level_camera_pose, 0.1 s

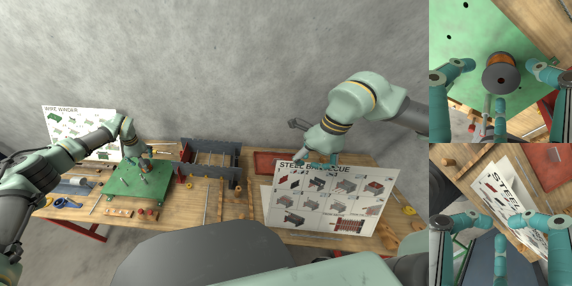R 297 393 289, 0 100 1, 95 0 31, 24, tips 0 -20 132, 17 10 133, -17 10 132. L -351 597 439, 0 100 0, 43 0 90, 80, tips 0 48 146, 42 -24 147, -41 -24 147. Base. Camera 1521, 0 72 69, 100 0 0
R574598322500600501595500531024t500500500i500500500m500500500 L412649360500600500543500590080t500500500i500500500m500500500 B500500500

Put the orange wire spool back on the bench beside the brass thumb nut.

Rt500500499 L412652360500600500543500590080i501500500
